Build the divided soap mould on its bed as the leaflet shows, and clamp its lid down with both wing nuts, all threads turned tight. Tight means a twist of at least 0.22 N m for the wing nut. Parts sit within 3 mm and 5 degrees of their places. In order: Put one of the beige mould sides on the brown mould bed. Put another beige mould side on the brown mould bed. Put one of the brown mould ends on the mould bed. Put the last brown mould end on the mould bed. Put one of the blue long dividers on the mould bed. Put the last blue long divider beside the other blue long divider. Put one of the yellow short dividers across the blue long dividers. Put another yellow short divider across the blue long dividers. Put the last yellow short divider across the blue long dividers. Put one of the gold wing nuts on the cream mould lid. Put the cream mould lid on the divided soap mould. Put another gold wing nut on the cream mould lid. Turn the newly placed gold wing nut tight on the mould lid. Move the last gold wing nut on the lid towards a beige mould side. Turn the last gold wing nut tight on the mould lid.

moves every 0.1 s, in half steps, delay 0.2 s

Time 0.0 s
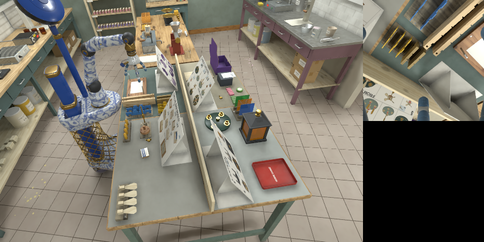C544 R413681564500600500466500594142t500418647i571541647m429541647e337640581

hold
R494514511500502500500t500506500i495497500m505497500
R485536529500504500500t500512500i490494500m510494500
R477556546500508500500i490494500m510494500
R473572556500510500500t500509499i491495499m509495499
R471578562500510500500t500506500i491495500m509495500
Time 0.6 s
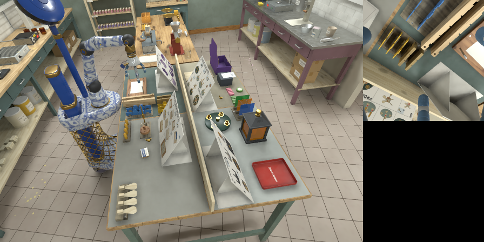C544 R411687568500600500468500595131t500427647i563537647m437537647e334639583

R470578564500510500500t500505500i490495500m510495500
R469578565500510500500t500506500i490494500m510494500
R470578563502510499500t500507500i490494500m510494500
R471578560502510499500t500508500i490494500m510494500
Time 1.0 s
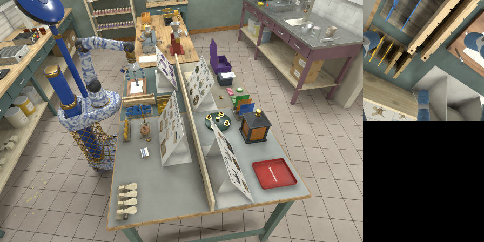C544 R405704581500600500475500597108t500435647i552531647m448531647e326637590

R471580557500510500500t500508500i490494500m510494500
R475582551500508500500t500508500i490494500m510494500
R480580542500506500500t500508500i490494500m510494500
R486578531502504499500t500509500i489494500m511494500
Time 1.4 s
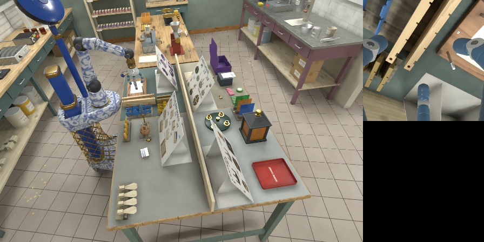C544 R398722594500600500483500599084t500444647i541524647m459524647e321636594

R490578520502502499500t500510500i495497500m505497500
R494570511t500512500i495497500m505497500
R497562508500502500500t500512500
R497542503t500503500i494497499m506497499
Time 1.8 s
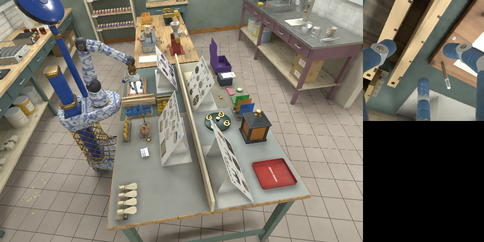C544 R396739600499600500485500599062t500456647i531518647m469518647e325637593

Rt500510497i484491494m516491494
Rt500504500i500500499m500500499
Rt500509498i494496498m506496498
Rt500499501i508505503m492505503
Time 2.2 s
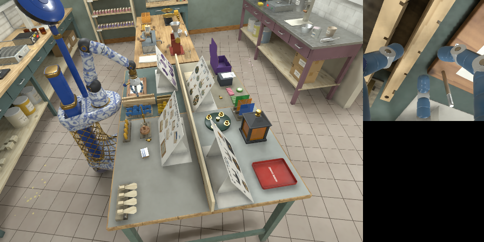C544 R395746600499600500486500599040t500466646i521512644m479512644e330637591

R500512500
R499530498t500498501i503502502m497502502
R501540497502500499500t500503501i497498501m503498501
R499540498
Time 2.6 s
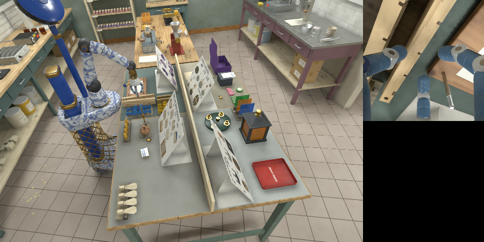C544 R395748600500600500486500599047t500468646i527516646m473516646e330638591

R498528501t500504500i495497500m505497500
R500512500t500499500i495497500m505497500
Rt500499500i495497500m505497500
Ri495497500m505497500
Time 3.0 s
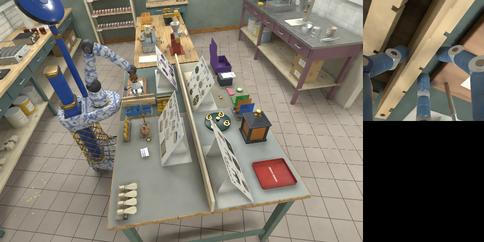C544 R395755600500600501486499599038t500471647i522513647m478513647e335639589

Ri495497500m505497500
Ri495497500m505497500
Ri495497500m505497500
Ri495497500m505497500
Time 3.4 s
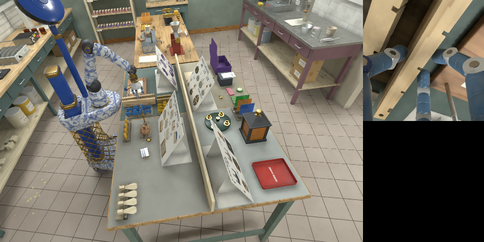C544 R395755600500600501486499599030t500469647i517510647m483510647e336639588

Ri495497500m505497500
Ri495497499m505497499
Ri494497499m506497499
Ri495497500m505497500
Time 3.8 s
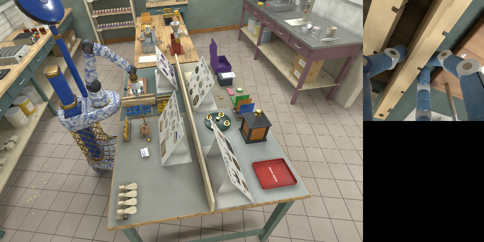C544 R395755600500600501486499599022t500469647i511507647m489506647e336639588

Ri496497500m504497500
Rt500502499i499499499m501499499
Rt500509497i492495494m508495494
Rt500515495i485492489m515492489
Rt500518494i481489486m519489486
hold
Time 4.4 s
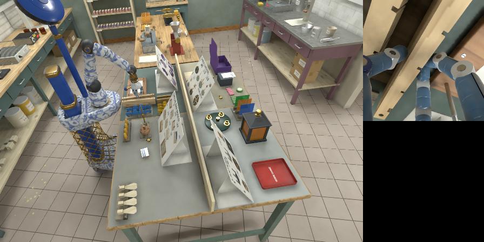C544 R395755600500600501486499599014t500470647i507503646m493503646e336639588

Rt500516494i481489487m519489487
hold
hold
R497486508500506500500
R491464519500516500500
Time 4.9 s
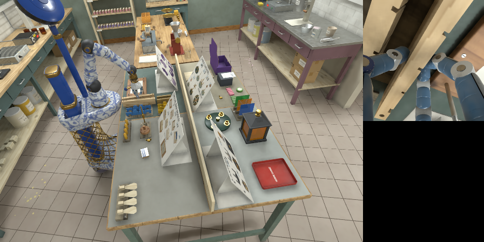C544 R395755600500600501486499599011t500472646i505503646m495503646e336639588

R483448539500532500500
R474440558500548500500
R470442569500556500500
R468442574501558502500
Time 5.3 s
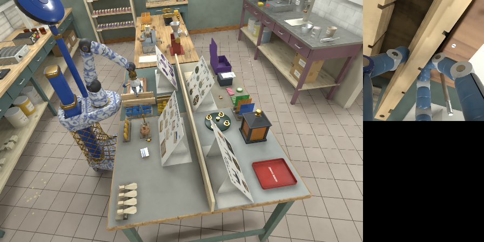C544 R393749605500600501499499600011t500472646i505503646m495503646e330637592

R468448574501558502500
R467454572501558502500
R468460574501560502500
R468468574501560502500
